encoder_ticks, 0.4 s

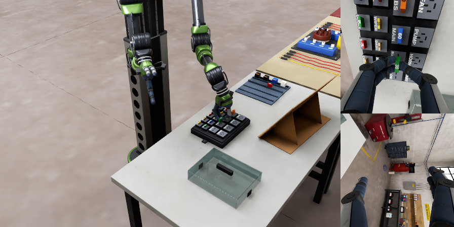R joints 31 -1 141 0 -100 -1, 504 -470 1258, 85 -49 -17, 15 -8 99, 126, tips 0 -75 146, 12 74 147, -12 74 147. L joints -36 20 73 -24 -67 -135, 545 -71 916, -9 -1 -100, 99 9 -9, 3, tips 0 10 144, 12 -9 146, -12 -9 146. Torso joints 763. Base. Camera 1425 -1189 1966, -61 54 -58, 68 73 -4
2398,2036,3652,2053,914,2042,126,0,-75,146,12,74,147,-12,74,147,1644,2275,2879,1777,1285,516,3,0,10,144,12,-9,146,-12,-9,146,763,0,0,2048

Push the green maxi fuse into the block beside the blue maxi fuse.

2397,2036,3653,2052,914,2042,126,0,-75,146,12,74,147,-12,74,147,1644,2271,2879,1779,1291,512,0,0,-11,133,12,11,136,-12,11,136,763,0,0,2048
